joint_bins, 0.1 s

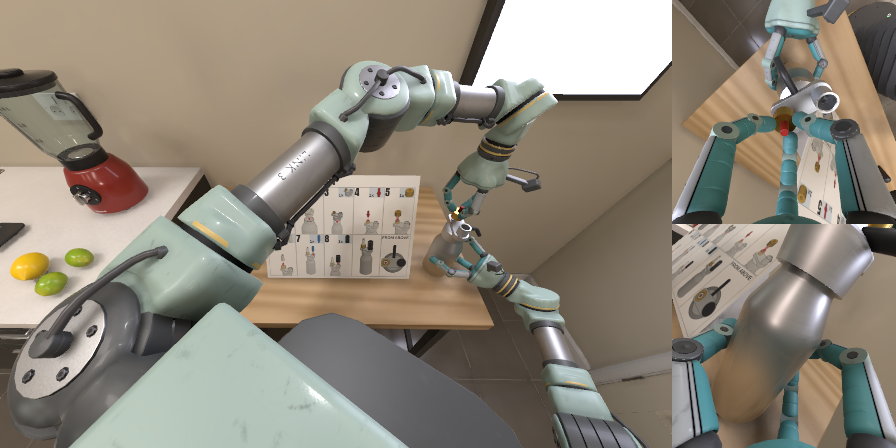R joints 37 16 -32 56 -77 74 154, 595 -11 896, 21 98 1, 98 -21 -2, 63, tips 0 -62 146, 16 22 143, -18 23 143. L joints 106 0 -113 52 -94 100 -139, 601 2 1041, -1 1 -100, -91 -41 0, 20, tips 0 20 146, 13 -12 144, -17 0 144. Torso joints 389. Base. Head 33 47. Camera 90 42 1424, 57 37 -73, 54 -84 0

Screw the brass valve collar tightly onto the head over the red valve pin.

128 128 128 128 128 128 128 85 128 128 128 128 128 128 128 128 128 128 127 127 127 128 129 117 8 128 128 128 128 128 128 128 127 129 128 128 128 128 128 128
